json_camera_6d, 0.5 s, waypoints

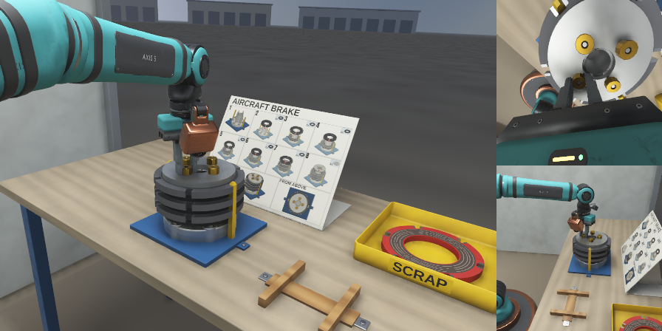R -139 5 854, -4 94 35, 88 -13 46, 23. Camera 482, 4 -94 -35
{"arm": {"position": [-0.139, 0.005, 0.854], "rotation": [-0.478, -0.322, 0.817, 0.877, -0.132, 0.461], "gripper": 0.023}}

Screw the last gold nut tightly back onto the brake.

{"arm": {"position": [-0.139, 0.005, 0.854], "rotation": [-0.463, -0.325, 0.825, 0.885, -0.124, 0.448], "gripper": 0.034}}
